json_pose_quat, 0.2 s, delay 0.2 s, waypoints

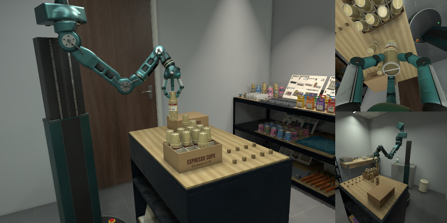R 371 412 336, 0 0 -100, -97 -26 0, 37, tips 0 -26 152, 23 13 152, -24 14 152. Base. Camera 1293 -519 534, -70 68 -22, 70 71 -5
{"arm": {"position": [0.371, 0.412, 0.336], "rotation": [0.001, 0.793, -0.610, -0.002], "gripper": 0.037, "thumb": [0.000, -0.026, 0.152], "index": [0.023, 0.013, 0.152], "middle": [-0.024, 0.014, 0.152]}, "base": [0.000, 0.000, 0.000]}

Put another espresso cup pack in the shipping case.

{"arm": {"position": [0.369, 0.413, 0.336], "rotation": [0.002, 0.795, -0.607, 0.000], "gripper": 0.023, "thumb": [0.000, -0.014, 0.147], "index": [0.007, 0.005, 0.145], "middle": [-0.007, 0.005, 0.145]}, "base": [0.016, 0.000, 0.000]}
